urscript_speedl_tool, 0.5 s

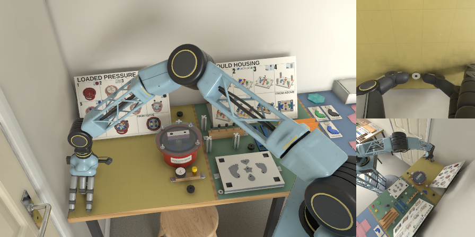R -411 970 779, -16 99 -2, 5 -1 -100, 30, tips 0 -28 157, 30 123 158, 0 26 160, -30 124 157. Camera 974, -3 64 77, 100 4 0

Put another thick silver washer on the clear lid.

speedl(in_tool([0.000, 0.001, 0.001, 0.00, 0.00, 0.00]), a=5)
rq_move(219)
set_thumb([0.000, 0.008, 0.001])
set_index([0.000, -0.003, 0.003])
set_middle([0.000, -0.008, 0.001])
set_ring([0.000, 0.000, 0.000])
